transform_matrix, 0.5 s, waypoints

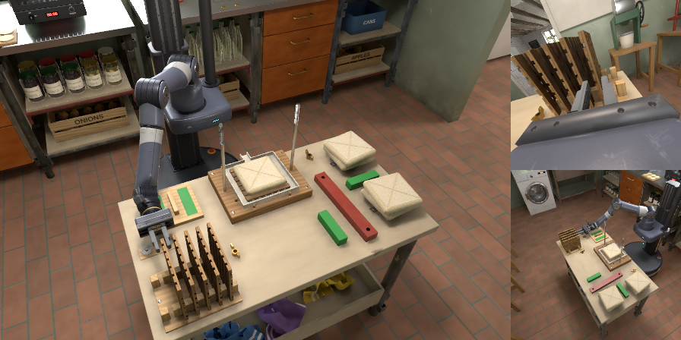R 764 -298 92, 100 0 0, 0 -100 0, 23. Base. Camera 1467 -333 1055, -64 31 -70, 42 91 1
matrix: 0.003 -0.002 1.000 0.764 -0.002 -1.000 -0.002 -0.298 1.000 -0.002 -0.003 0.092; gripper: 0.023
base: 0.000 0.000 0.000

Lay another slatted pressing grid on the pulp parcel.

matrix: -0.003 -0.002 1.000 0.797 -0.001 -1.000 -0.002 -0.297 1.000 -0.001 0.003 0.093
